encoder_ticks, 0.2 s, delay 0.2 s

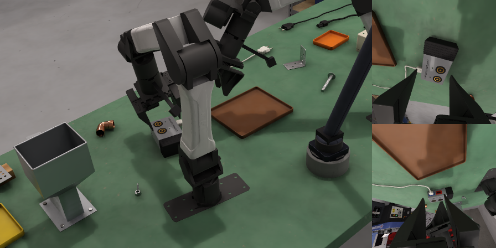R joints 57 26 79 45 74 -24, 296 113 108, 4 56 -83, -100 9 1, 45. L joints -4 -7 122 55 80 -7, 297 291 72, 18 -16 -97, 10 98 -15, 75. Camera -705 630 828, 75 -30 -59, -44 -89 -11
2695,2340,2950,2555,2895,1777,45,2008,1972,3431,2675,2959,1965,75

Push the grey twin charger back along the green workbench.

2695,2340,2950,2555,2895,1777,45,2004,1992,3465,2632,2964,1962,75
